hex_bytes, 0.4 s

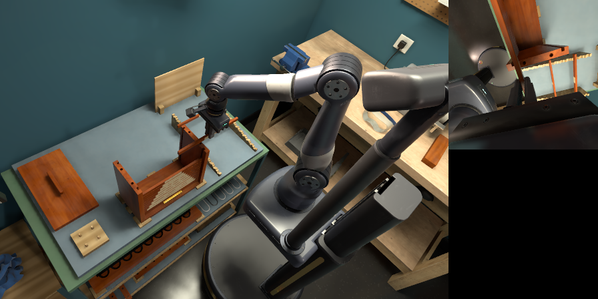R 91 831 682, 1 100 1, -66 0 75, 8. Base. Camera 1146, 14 79 59, 99 -17 0

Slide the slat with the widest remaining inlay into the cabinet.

C9479283B7FD7E57FEFFE800800800
